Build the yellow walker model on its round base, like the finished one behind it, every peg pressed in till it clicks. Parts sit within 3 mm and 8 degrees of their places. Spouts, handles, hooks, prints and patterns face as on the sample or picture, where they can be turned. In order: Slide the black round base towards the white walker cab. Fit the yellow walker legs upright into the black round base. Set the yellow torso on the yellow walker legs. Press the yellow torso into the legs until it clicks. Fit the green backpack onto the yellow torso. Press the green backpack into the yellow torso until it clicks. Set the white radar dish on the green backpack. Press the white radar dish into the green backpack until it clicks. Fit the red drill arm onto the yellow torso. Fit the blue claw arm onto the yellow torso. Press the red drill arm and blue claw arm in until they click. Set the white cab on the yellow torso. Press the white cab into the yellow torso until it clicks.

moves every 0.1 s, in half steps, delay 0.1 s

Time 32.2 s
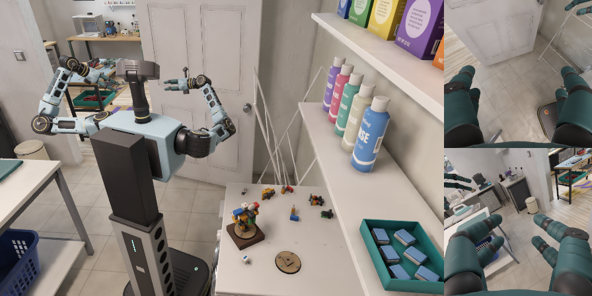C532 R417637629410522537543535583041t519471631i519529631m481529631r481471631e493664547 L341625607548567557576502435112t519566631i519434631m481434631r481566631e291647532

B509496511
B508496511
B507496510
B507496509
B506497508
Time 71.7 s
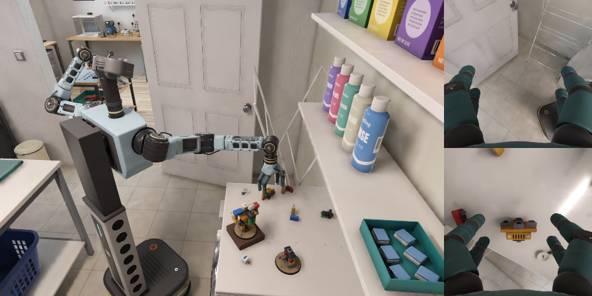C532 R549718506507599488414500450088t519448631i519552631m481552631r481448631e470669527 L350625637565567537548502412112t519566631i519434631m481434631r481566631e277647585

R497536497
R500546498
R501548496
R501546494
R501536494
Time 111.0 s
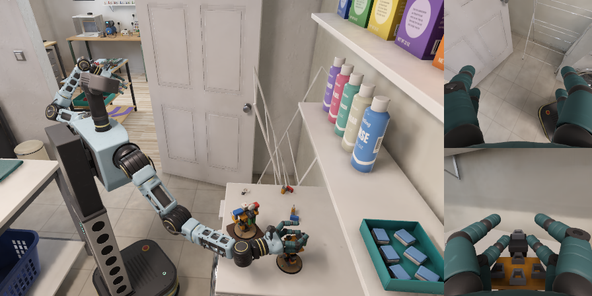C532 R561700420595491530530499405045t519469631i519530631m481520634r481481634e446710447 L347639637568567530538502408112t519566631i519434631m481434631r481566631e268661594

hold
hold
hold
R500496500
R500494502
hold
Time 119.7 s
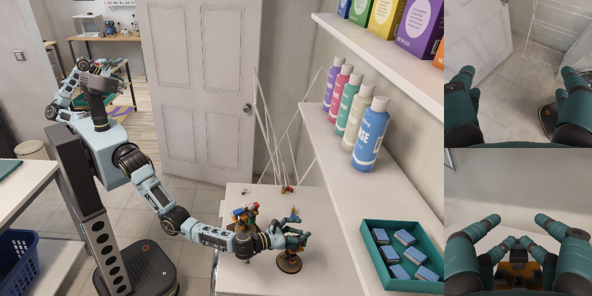C532 R562698421596502529529499404045t519469631i519530631m481510632r481490631e445708444 L346639637569566530538502408112t519566631i519434631m481434631r481566631e268661594

hold
hold
R502520500
hold
hold
hold
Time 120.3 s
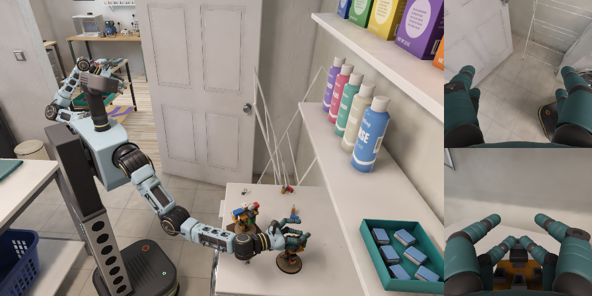C532 R562699421596502529529499404045t519469631i519530631m481510632r481489632e445708444 L346639637569566530538502408112t519566631i519434631m481434631r481566631e268661594

R502520498
R500522498
R500526498
R500528498
hold
Rm500500499r500503499
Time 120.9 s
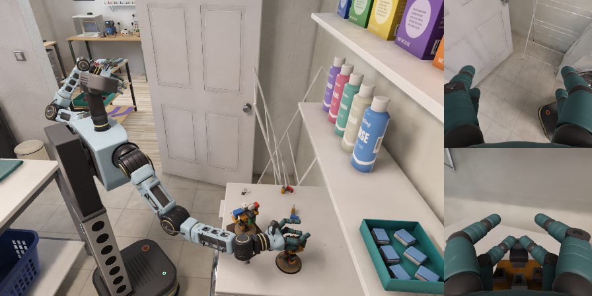C532 R562699421596502529529499404045t519469631i519530631m481510632r481489632e445708444 L346639637569566530538502408112t519566631i519434631m481434631r481566631e268661594

Rm500500498r500504498
Rr500506497
Rm500498498r500507497
Rm500497498r500507496
Rm500496499r500507497
R503520497
R503512497
R503502497
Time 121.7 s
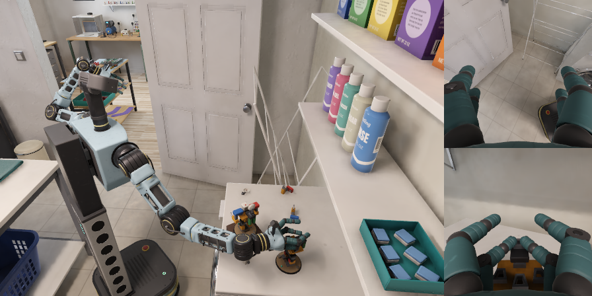C532 R562699421596502529529499404045t519469631i519530631m481510631r481491631e445708444 L346639637569566530538502408112t519566631i519434631m481434631r481566631e268661594

R499490496
R484484491m500499501r500499501
R464482488
R451482484m500501501r500496502
R449486485r500498501
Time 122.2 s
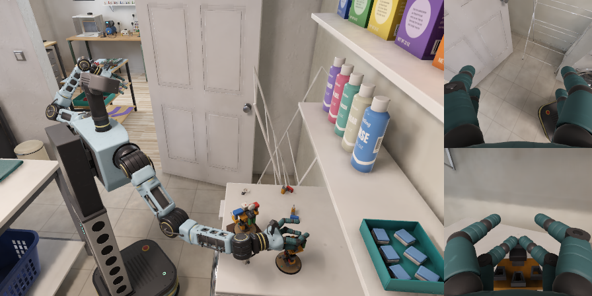C532 R559697420596504529529500404045t519469631i519530631m481509631r481491631e443709443 L347639636568567530538502408112t519566631i519434631m481434631r481566631e268661594

R465490490
hold
Rr500501499
hold
R498500500
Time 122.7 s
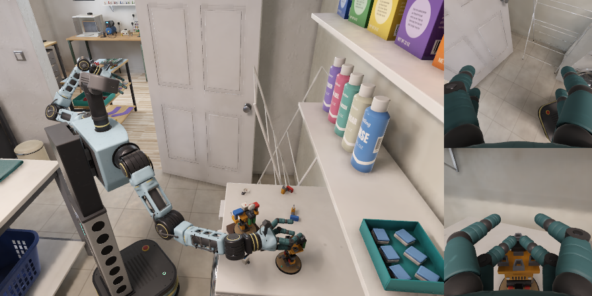C532 R554696418595504529529500404045t519469631i519530631m481510632r481490631e439712442 L347639637568567530538502408112t519566631i519434631m481434631r481566631e268661594

hold
Rt500501500i500499500m500515500r500485501
R498490509499498504500t500499500i500502500m500523499r500477500
R499480521496496509500m500520499
R500458543490490519500
R499438568486484528500
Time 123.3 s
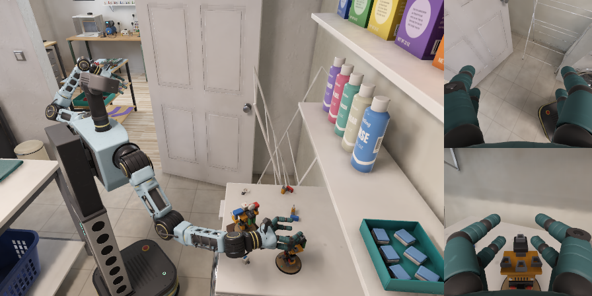C532 R554695419595505530530500405046t519469631i519531631m481527631r481473631e439712442 L347639637568567530538502408112t519566631i519434631m481434631r481566631e268661594

R497426595481478541500m500502500e516446443
R492424619477474552500r500499500
R486438635473472560500
R480454646472472566500
R473476650470472566500
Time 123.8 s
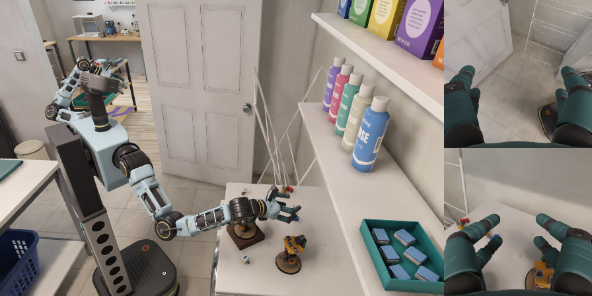C532 R553682440583538541545499411047t519468631i519532631m481532631r481468631e442702432 L347639637568566530538502408112t519566631i519434631m481434631r481566631e268661594

R467494649470474566500
R460518647471476562500
R455540642474476557500e545392490
R449560637475478551500
R448574631477480544500e534412505
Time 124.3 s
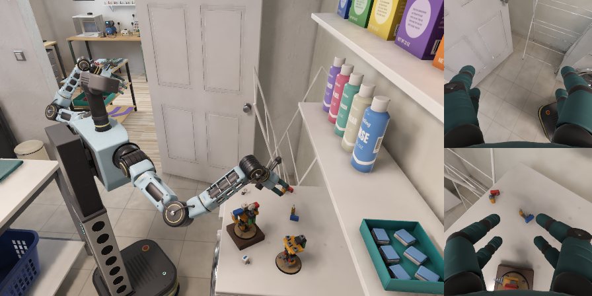C532 R546684470552575541559504419047t519468631i519532631m481532631r481468631e453682428 L347639637568567530538502408112t519566631i519434631m481434631r481566631e268661594

R444584624478482538500e537454526
R443588620479482534500
R442588622480482527500
R441588626479482523500
R441588628475484518500
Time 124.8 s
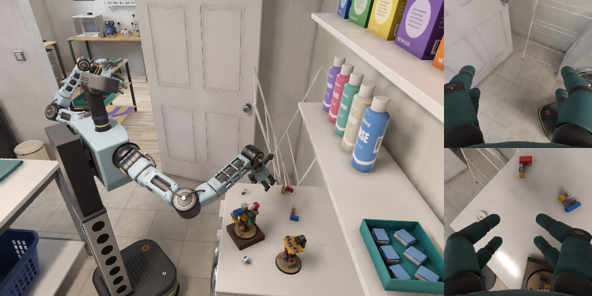C532 R536701494527590533566507425047t519468631i519532631m481532631r481468631e460674433 L347639637568567530538502408112t519566631i519434631m481434631r481566631e268661594

R439588627475486516500
R442584616476488512500
R448576602478488509500
R458560577483492506500
R469542554487494505500
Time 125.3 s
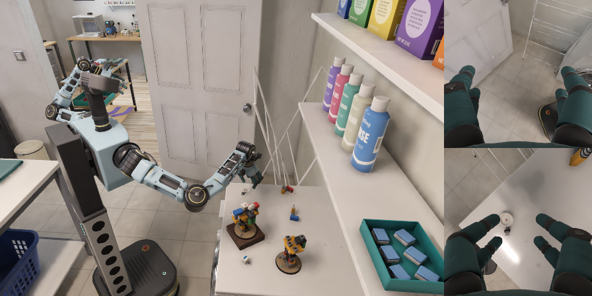C532 R525718517516597519572502431047t519468631i519532631m481532631r481468631e466685450 L347639637568567530538502408112t519566631i519434631m481434631r481566631e268661594

R482524531
hold
hold
hold
hold
R500508500
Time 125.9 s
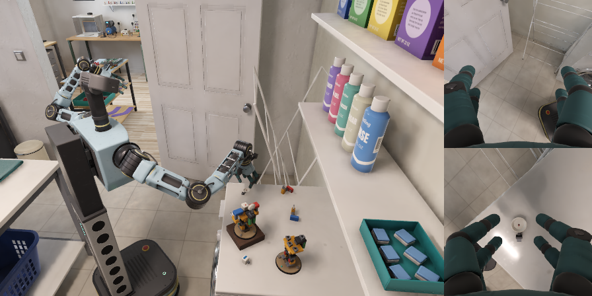C532 R522723522514598515573500432047t519468631i519532631m481532631r481468631e467687457 L347639637568567530538502408112t519566631i519434631m481434631r481566631e268661594

R502518502
R505534503
R507544505
R510548506500502498500
R507546505
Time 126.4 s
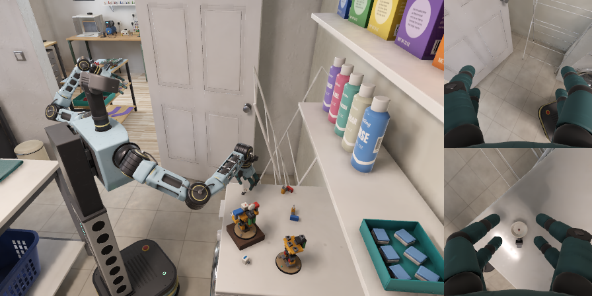C532 R523728523514598515573500432047t519468631i519532631m481532631r481468631e466689457 L347639637568567530538502408112t519566631i519434631m481434631r481566631e268661594

R505536505
R502526502
R502514502
hold
R500502498
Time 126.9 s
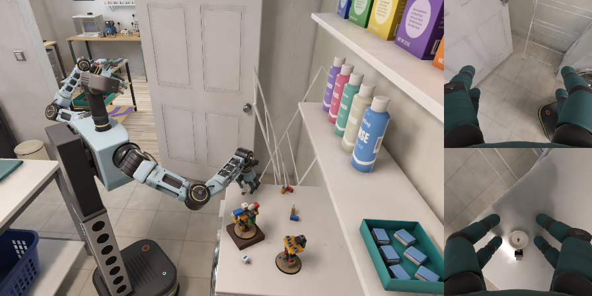C532 R524734524515598515573500431047t519468631i519532631m481532631r481468631e466691459 L347639637568567530538502408112t519566631i519434631m481434631r481566631e268661594

hold
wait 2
Rm500492500r500508500
Rm500488501r500512501
Rm500487501r500513501
Rm500486500r500513500
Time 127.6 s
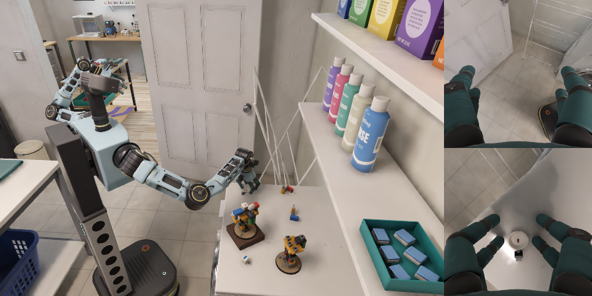C532 R524734524515598515573499431047t519468631i519532631m481526631r481473631e466691459 L347639637568567530538502408112t519566631i519434631m481434631r481566631e268661594

Rm500485498r500514498
Rm500484497r500516497
hold
Rr500516496
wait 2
R500496498 L508498498500500502500
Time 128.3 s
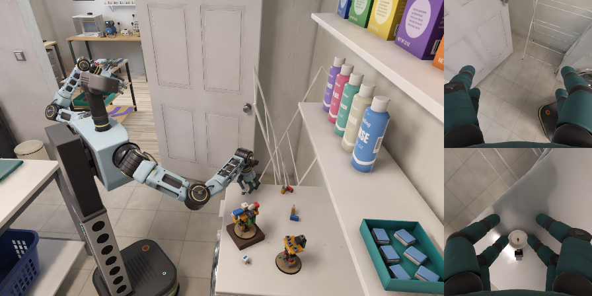C532 R524734524515598515573499431047t519468631i519532631m481521634r481479633e466691459 L347639637569567530538502408112t519566631i519434631m481434631r481566631e268661594

R498486500502500500500 L518498496499500504500
R494468508506502499500 L538498495498500511500
R487446515510502498500 L556498495500500516500
R475426532518506496500 L577500495498500519500
R465412551525508492500 L591502494497500521500
